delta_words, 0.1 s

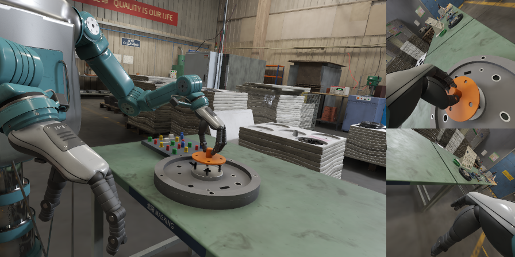R -131 205 288, 0 100 0, 94 0 -34, 96, tips 15 -12 123, 21 106 124, 4 106 125. L 74 230 760, 0 100 1, -88 -1 47, 14, tips 15 -32 124, 24 -62 125, 6 -60 125. Base. Camera 342, 2 21 98, 100 -9 0

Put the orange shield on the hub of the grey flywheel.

R right 0 L left 1 down 4 near 1 tipaway 0 close 14t501490497i499506498m500505498 B500500500
